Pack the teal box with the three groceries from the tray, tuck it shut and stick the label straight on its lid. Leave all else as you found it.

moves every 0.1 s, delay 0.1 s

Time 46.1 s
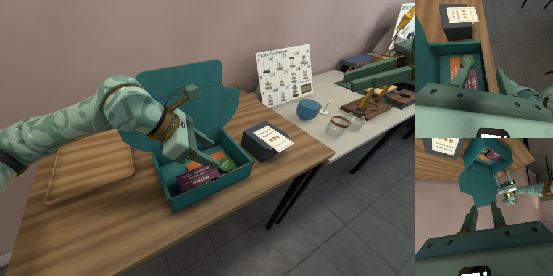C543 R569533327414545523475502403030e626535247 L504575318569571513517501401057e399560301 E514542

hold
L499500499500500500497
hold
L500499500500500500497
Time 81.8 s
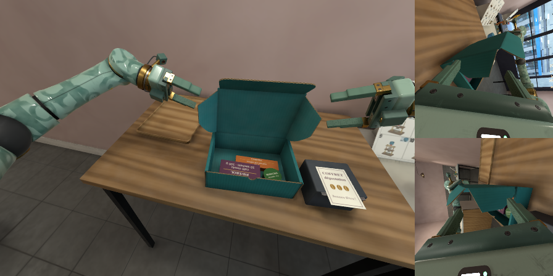C543 R578558338413538532545586522099e625547249 L493559357592537487520425436100e402552305 E514542

R500500504533486495500 L499499501525507492500
R499500503532486495500 L499499501525506492500
R499500503531487495500 L499499501525506493500
R499500503531487495500 L498499501524506493500
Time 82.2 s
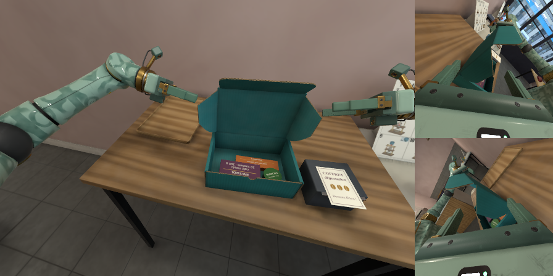C543 R578558340409529530542560568099e623550252 L492559357594531489505454411100e401556304 E514542

R500500503530488495500 L499499501523505493500e499504498
R500501503528489495500 L499499501520504494500
R500500502525489496500 L499499500518504495500
R500501501518492497500 L499499500513503497500
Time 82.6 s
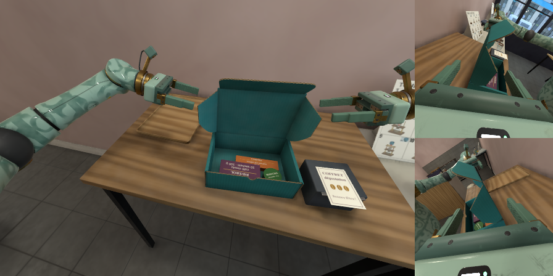C543 R578558342406524525530520593099e619552257 L492559358596525491494488401100e400558303 E514542

R499500501512495498500 L499499500507502498500
L500499499503501499500
R500499499
hold
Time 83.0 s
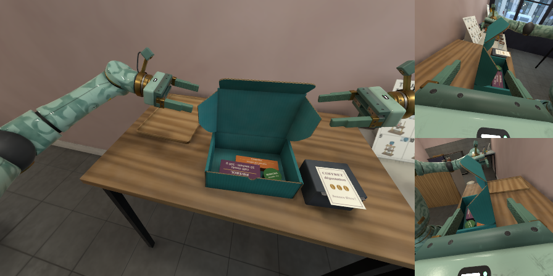C543 R578559342405522521520495598099e616552260 L491559358597522491490505401100e401560303 E514542

hold
R496502500501500500500 L504502498
R490505501 L509505497
R480509503 L519509496501500500500
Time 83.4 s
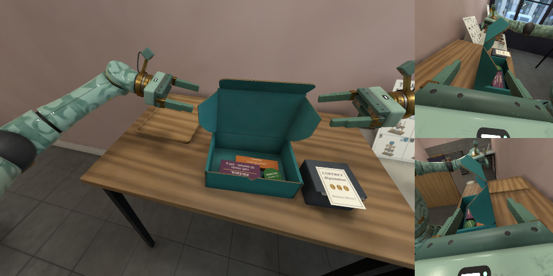C543 R578559343405522521520494598099e616553260 L492559358597522491490505401100e401560303 E514542

R472511505 L528511496
R465510506 L535511496
R462509507501500500500 L538509496
R466507506 L534507496
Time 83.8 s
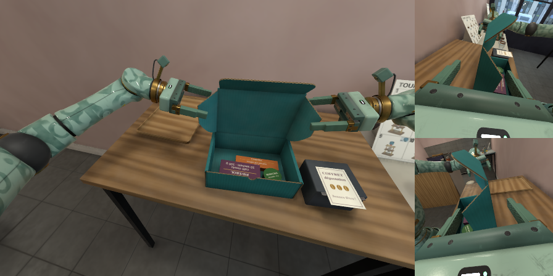C543 R568563344405522521520494598099e614557261 L501563357597522491490506401100e407563305 E514542

R473506505 L527505497
R482503503 L517503497
R491501501500500500497 L509501498500499499497
R495500500500501500500 L506501497500498499500
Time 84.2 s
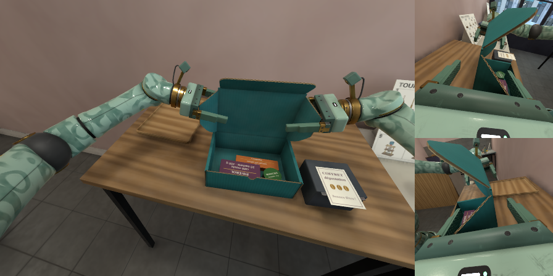C543 R554566347405522521520494598099e611560263 L515566356597523491490506401100e414565307 E514542

R495500500500502500500 L506500495500498500497
R495500500500504500500 L507500494500497500500
R494499500500504500494 L508500494500496500496
R493499500500504500500 L510500494500495500500
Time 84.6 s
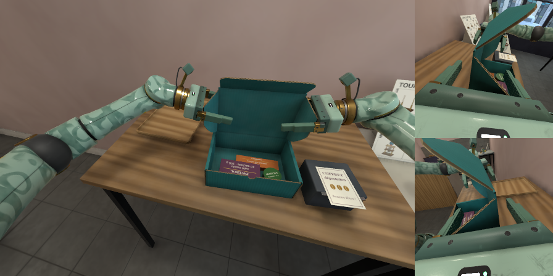C543 R552567347405522524523494597096e611561262 L518567354597522495493506400094e414566307 E514542

R492500501500505500497 L512499495500495499497
R492500502500505500500 L512499496500496500500
R493499502500504501500 L511499497500496500500
R494499502500504501500 L510499499501496500500
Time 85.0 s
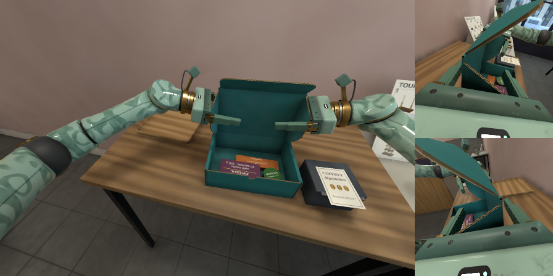C543 R549567348407522530529494595087e613563261 L523567352598522501500506400087e414567307 E514542

R495499501500503500500 L508499499501497499500
L505499499
R499499500501501500497 L502500499500499500497
hold
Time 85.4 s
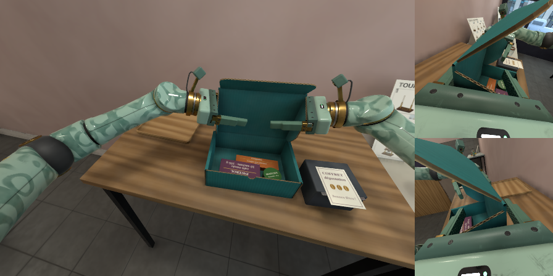C543 R547567349408521533533494594087e613564260 L526567352598521505504506400087e415567307 E514542

R500500500500500500500
L500499500
hold
hold
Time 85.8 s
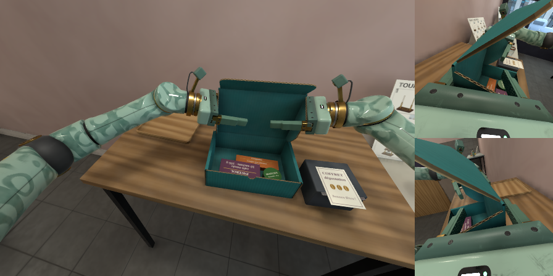C543 R547567349408521534533494594084e613564260 L526567352598521506504506400084e415567307 E514542

R499499499500500500497 L500499500500500500497
hold
R500499499500500500497 L500500499500500500497
hold
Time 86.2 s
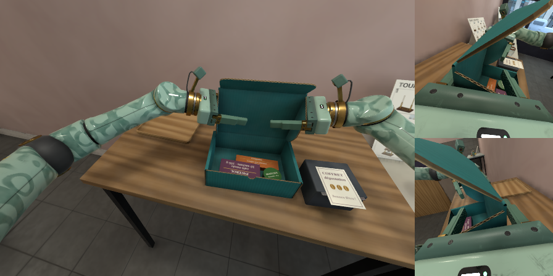C543 R547567349408521534533494594079e613564260 L526566352598521505504506400078e415567307 E514542

R500499500500500500497 L500500499500500500497
hold
R499500500500500500497 L501500500500500500497
hold
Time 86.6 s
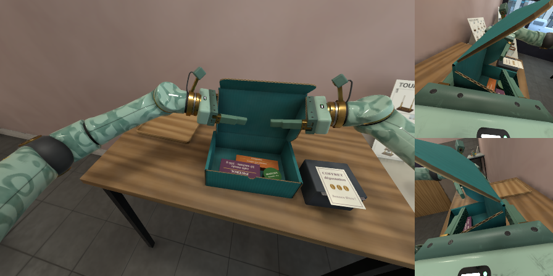C543 R547566349408521534533494594076e613564260 L526567352598521505504506400075e415567307 E514542

R500500499500500500497 L500499499500500500497
L500499499
R500499500500500500497 L500499500500500500497
hold
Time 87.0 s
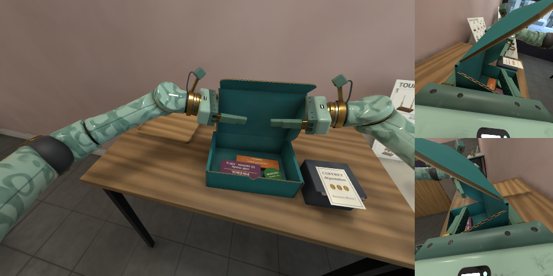C543 R547567349408521534533494594067e613564260 L526567352598521505504506400067e415567307 E514542

R499500500501500500497 L500500499500499500497
L500500499
R499500499500500500497 L501500499500500500497
hold
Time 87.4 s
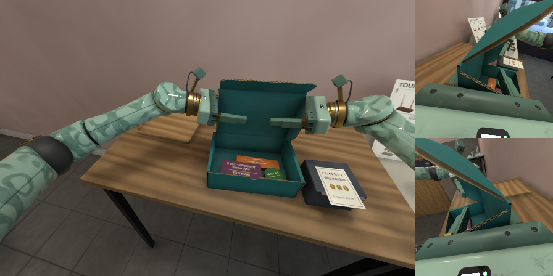C543 R547567349408521534533493594065e613564260 L526567352598521506504506400064e414567307 E514542

R499500499500500500497 L500500500500500500497
R496500499500501500500 L498500500500501500500
R493500499499502500500 L495500501500502500500
R489500499499503500500 L492500502500503500497
R487500499500504500500 L490500502500503500500
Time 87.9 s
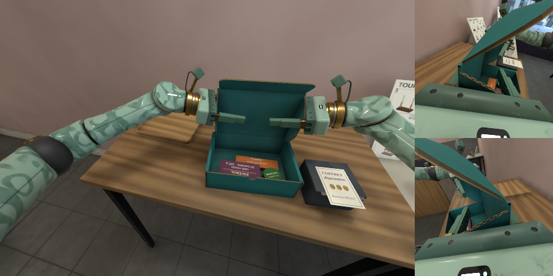C543 R546567349409521535534493594064e613564260 L525567352598521504503506400064e414567307 E514542

R486500499500504500500 L490500502500504500500
R487500498500503500500 L491500501500504500500
R488500498500503500500 L492500500500503500500
R490499498 L494500500500502500500
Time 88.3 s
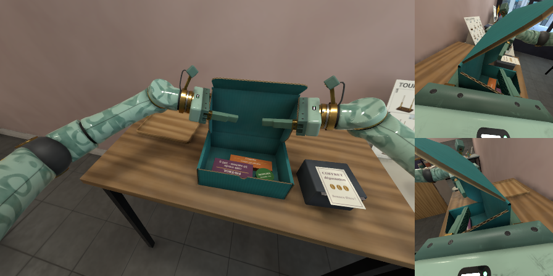C543 R541567349411521540540493592064e613565259 L520567353598521499498506400063e413567307 E514542

R493499499 L497500500
hold
L501500499500501500500
hold
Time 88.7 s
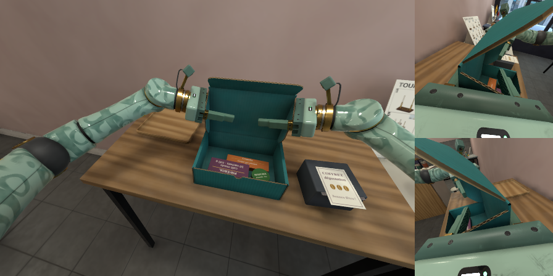C543 R539567349412521542541493591064e613565258 L518567353598521498496507400064e412567306 E514542

hold
R496501495504500499500 L500501495504500499500
R495502491508500498500e506504492 L499502491508500498500
R495503488511500498500e506506489 L499503488511500497500
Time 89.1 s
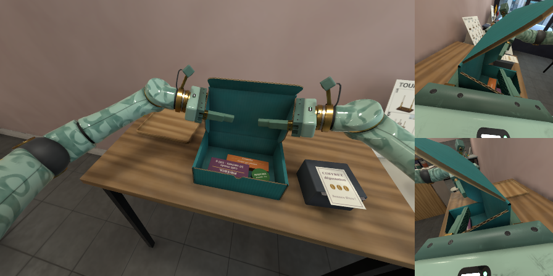C543 R539567348412521542541493591064e614566258 L518567353598521497496507400063e412567306 E514542

R495505487513500497500 L499504487513500497500
R495507485515500497500 L498506485515500497500
R494508484516499496500 L498507484517501496500
R495510484518499496500 L498509484518501495500
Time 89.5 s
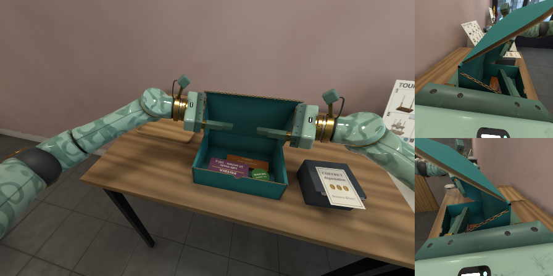C543 R538569343413516547541472587065e616570252 L517569348599517502497528404064e408572302 E514542

R494512484519499496500 L498510484519500495500
R495513485518500497500 L498511485518500496500
R495513487516500497500 L498511486517500496500
R496513488515500497500 L499511488515500496500
